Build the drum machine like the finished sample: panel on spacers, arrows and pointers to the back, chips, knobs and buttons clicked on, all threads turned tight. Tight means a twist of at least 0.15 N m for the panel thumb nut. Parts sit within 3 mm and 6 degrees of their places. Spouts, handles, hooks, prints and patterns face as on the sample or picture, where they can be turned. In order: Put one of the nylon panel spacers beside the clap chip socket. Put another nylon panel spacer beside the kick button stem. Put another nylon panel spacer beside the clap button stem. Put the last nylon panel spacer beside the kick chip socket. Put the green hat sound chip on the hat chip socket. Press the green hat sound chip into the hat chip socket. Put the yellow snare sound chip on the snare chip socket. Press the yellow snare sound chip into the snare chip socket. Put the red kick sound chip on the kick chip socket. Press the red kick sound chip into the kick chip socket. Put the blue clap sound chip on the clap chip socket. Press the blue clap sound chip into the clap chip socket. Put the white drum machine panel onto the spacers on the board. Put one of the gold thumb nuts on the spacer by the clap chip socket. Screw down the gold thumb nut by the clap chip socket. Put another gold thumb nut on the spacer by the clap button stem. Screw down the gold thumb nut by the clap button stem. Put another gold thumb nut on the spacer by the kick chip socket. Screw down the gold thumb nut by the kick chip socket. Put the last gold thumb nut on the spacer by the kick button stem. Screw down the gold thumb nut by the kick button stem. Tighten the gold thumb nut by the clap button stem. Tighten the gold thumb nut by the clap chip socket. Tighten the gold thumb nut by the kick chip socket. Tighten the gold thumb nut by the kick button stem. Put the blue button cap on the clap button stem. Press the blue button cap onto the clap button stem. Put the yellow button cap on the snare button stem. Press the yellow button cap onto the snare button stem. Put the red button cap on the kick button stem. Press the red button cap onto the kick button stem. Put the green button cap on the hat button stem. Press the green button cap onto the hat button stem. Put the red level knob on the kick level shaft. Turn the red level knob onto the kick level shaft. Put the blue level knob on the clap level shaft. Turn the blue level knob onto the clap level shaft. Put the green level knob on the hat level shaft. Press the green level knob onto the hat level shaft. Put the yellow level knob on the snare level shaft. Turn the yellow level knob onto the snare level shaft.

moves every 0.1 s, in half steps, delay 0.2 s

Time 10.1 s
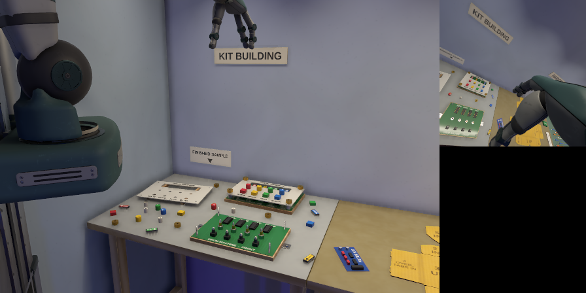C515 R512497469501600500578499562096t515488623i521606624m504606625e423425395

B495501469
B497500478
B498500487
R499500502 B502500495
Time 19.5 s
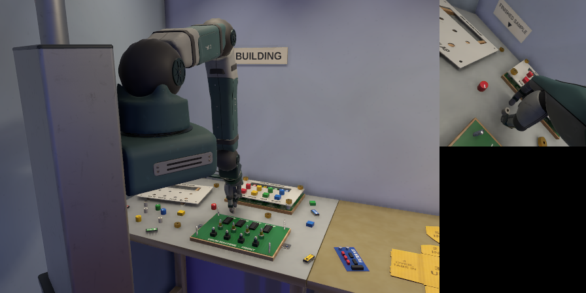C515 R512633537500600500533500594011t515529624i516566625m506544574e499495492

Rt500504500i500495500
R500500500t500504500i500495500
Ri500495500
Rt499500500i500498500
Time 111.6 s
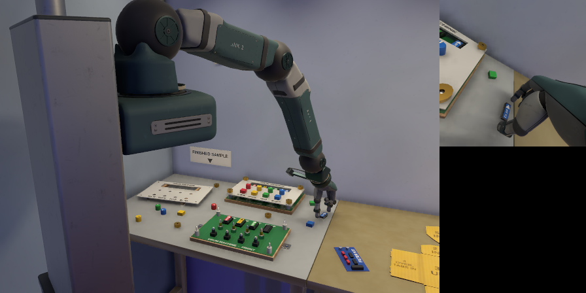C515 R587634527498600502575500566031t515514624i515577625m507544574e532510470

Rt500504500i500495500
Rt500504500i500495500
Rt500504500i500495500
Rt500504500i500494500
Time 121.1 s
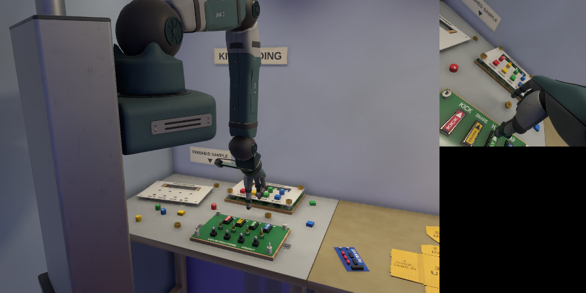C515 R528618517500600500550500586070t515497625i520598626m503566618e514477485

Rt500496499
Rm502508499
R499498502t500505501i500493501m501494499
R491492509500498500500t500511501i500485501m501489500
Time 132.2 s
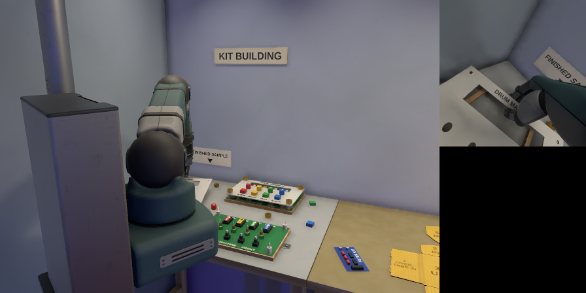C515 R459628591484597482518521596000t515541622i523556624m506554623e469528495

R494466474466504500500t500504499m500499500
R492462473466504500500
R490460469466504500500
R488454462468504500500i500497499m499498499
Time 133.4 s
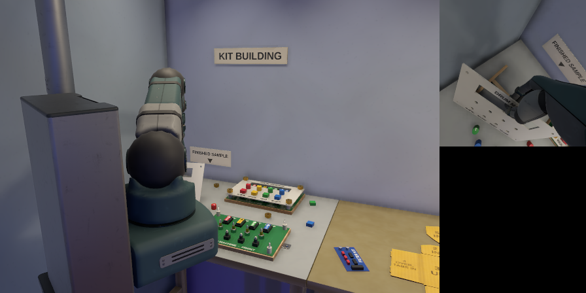C515 R454608572482580443524560576000t516545622i523554624m506553624e466524494

hold
R498494486
R495488469
R490480451t501505498i499496499
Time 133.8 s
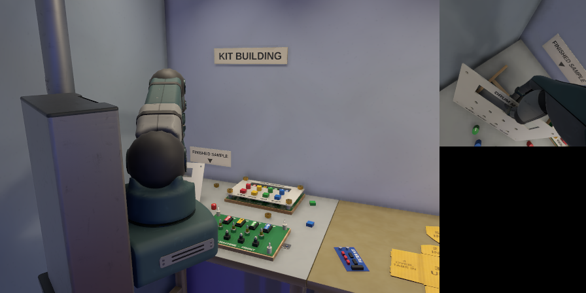C515 R453608571482580442524560576000t516545622i523554624m506553624e466522493

R487478439
R488482448t499497503i501503501m501498502
R494490474
R499498494t500499502
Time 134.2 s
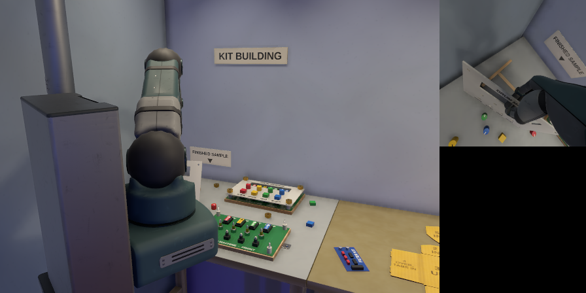C515 R451603560482580443524560576000t515544623i523554625m506552624e465508486

Rt500503498i499496499m499499498
Rt501508496i499493498m499497497
Rt500504498i499495499m499498498
R499498494t499500500i500498500m500499500
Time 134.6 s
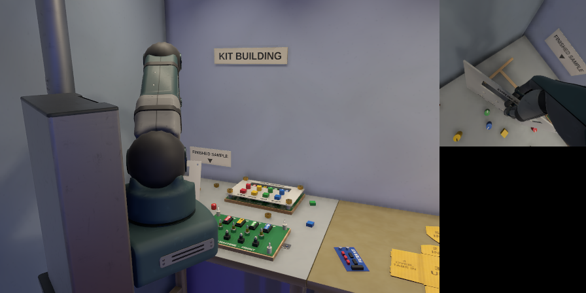C515 R451603559482580443524560576000t516544623i524554625m506551624e465507486

R495494482
R492482470t500501500
R490454461
R496430458
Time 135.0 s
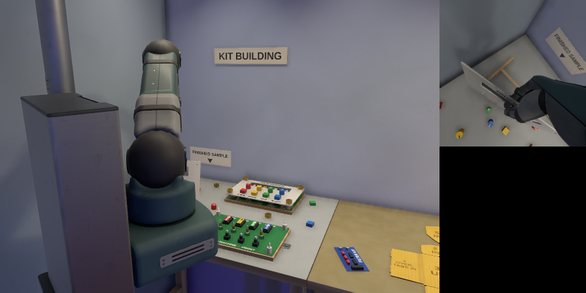C515 R450602556482580443524560576000t516543624i524553625m506552625e464504483

R512420459t500505498i499495498m500497498
R529426455t501510496i498493497m500495497
R549454441500502500500t501511496i498493497m499494497
R558480428
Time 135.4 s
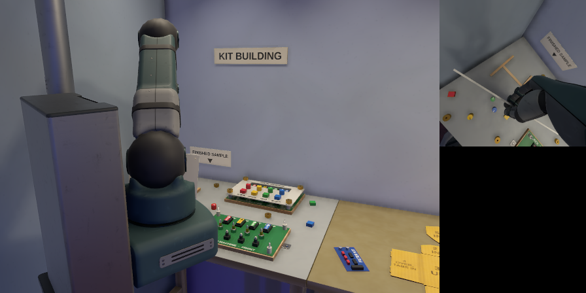C515 R452587547482580443524560576000t516544623i524553625m506552625e466491473

R564492423498502499500
R565496421497504500500
R564498420498506499500
R562498419500506500500
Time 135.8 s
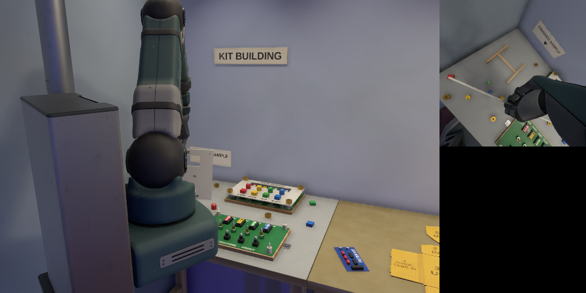C515 R467584528480580443527560575000t516545623i524554625m505551625e472480460

R562498419500506500500
R560498418500508500500
R559500417497510500500
R555498414497512500500
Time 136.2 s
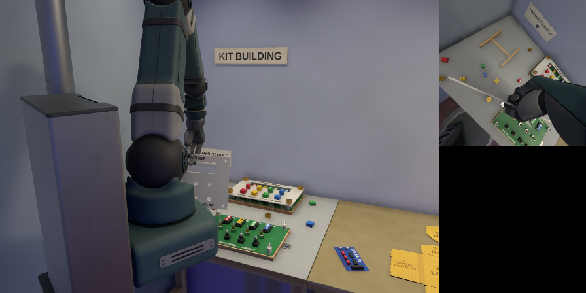C515 R479584512477580445531560574000t516545623i524554625m505551625e476473447

R554498413500514500500
R552498412500516500500
R553498410500518500500
R552498412500520500500t501508497
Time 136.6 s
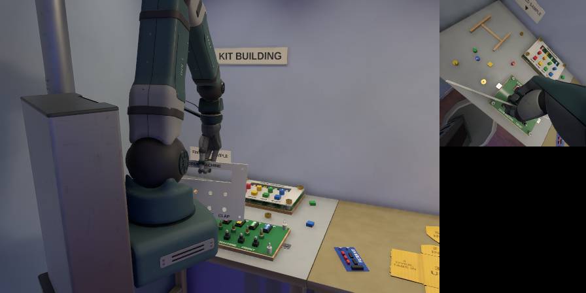C515 R490584493471580448538560570000t516545623i524554625m505551625e478469433

R548498414499522502500
R544498423499520502500
R533498443499516502500
R521498466500510500500
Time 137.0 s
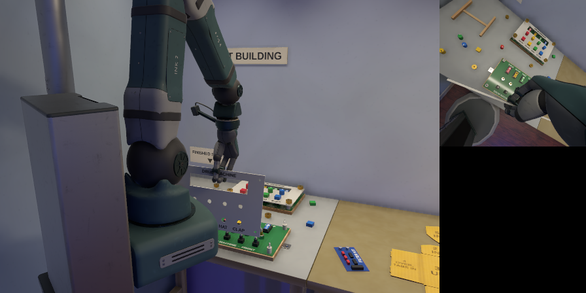C515 R500584475463580453549560563000t516545623i524554625m505551625e476467421

R510498485500506500500
hold
hold
hold
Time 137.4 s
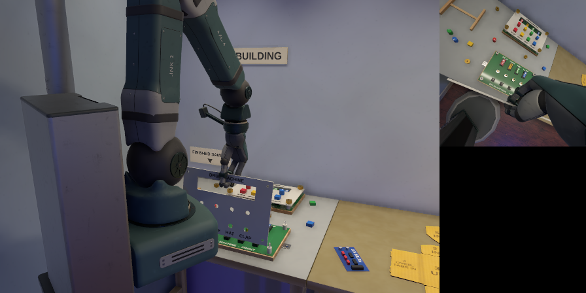C515 R503584470461580455552560560000t516545623i524554625m505551625e475466419

Rt500508497
hold
hold
R506504512500502500500
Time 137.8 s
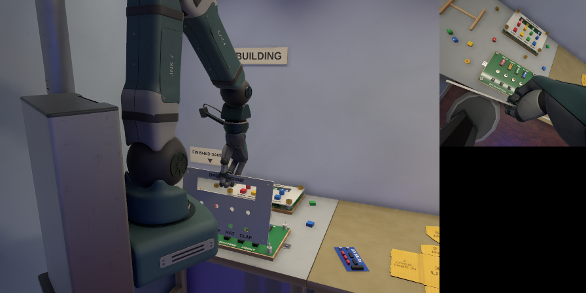C515 R503584470461580455552560560000t515545623i524554625m505551625e475466419

R512510521500504500500
R513522524500506500500
R511528520500506500500
R508532516
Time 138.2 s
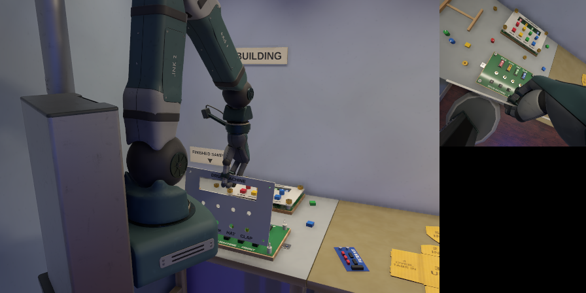C515 R505588475459580456554560559000t515545623i524554625m505551625e478467424

R507530515t501507497
R509520521
R512510528
R516506536
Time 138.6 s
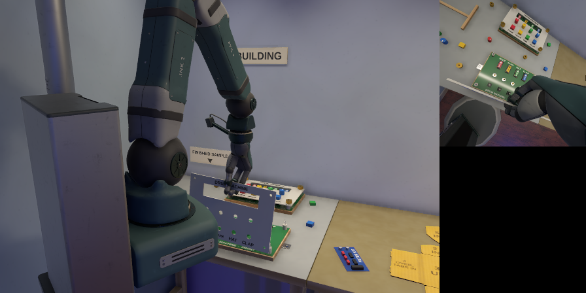C515 R507593479459580456555560558000t516545623i524553625m505551625e483469431

R520506541
R522512545t501509497
R523518548
R520518541
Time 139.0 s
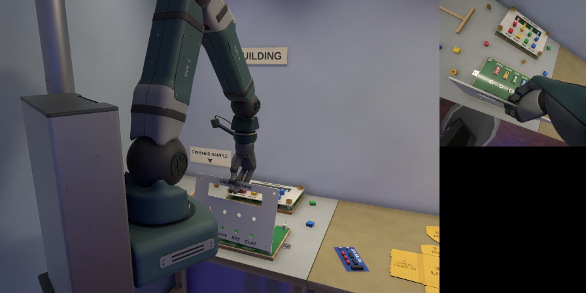C515 R511595487459580456555560558000t516545623i524553625m505550624e487472439

R515512530
R507504515
R502500504
hold
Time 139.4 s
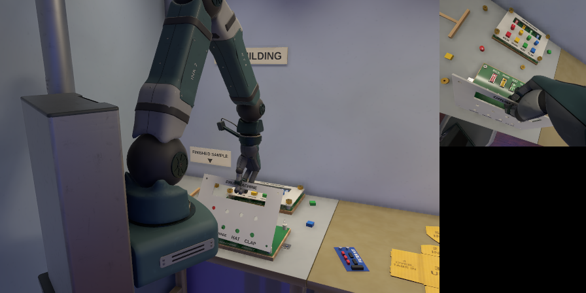C515 R514599493459580456555561558000t516546623i523553625m505551625e491475445

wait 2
R505510511500496500500
R511524522500494500500
R518544537500494500500
R521560544
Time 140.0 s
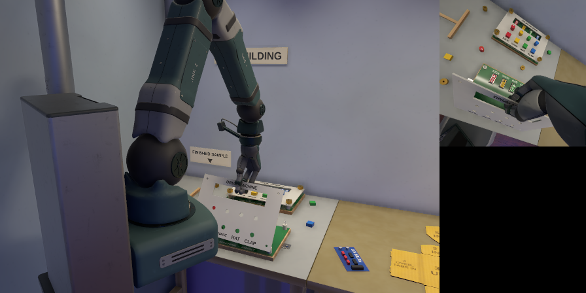C515 R515600495459580455554560559000t516546623i523553625m505551625e493477448

R519572543500498500500
R516574536
R510560524
R507542515
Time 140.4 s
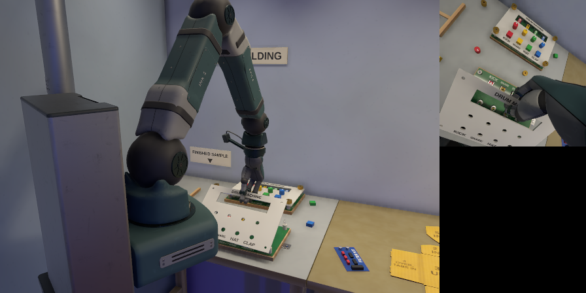C515 R519614504460579454552561560000t516546623i523553625m505551625e500487461

R503522507
hold
hold
hold
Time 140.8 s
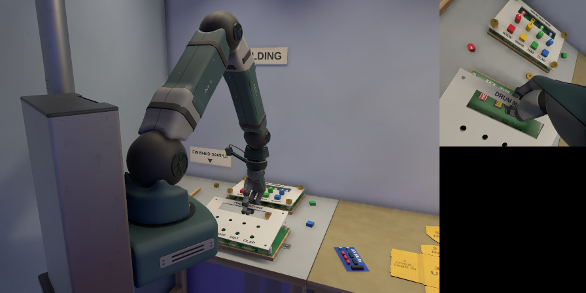C515 R520622506460579454552561560000t516545623i524553625m505550624e502491465

hold
R500498500501498498500
R501498498501496498500
R503500500500496500500
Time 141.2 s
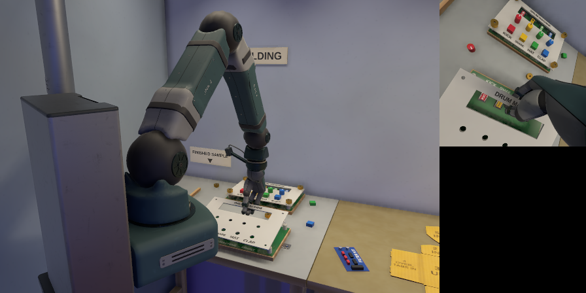C515 R520622506461580454552560561000t516545623i524553625m505550624e502491465

R503500500500496500500
R503500500500496500500
R501498498500496500500
hold
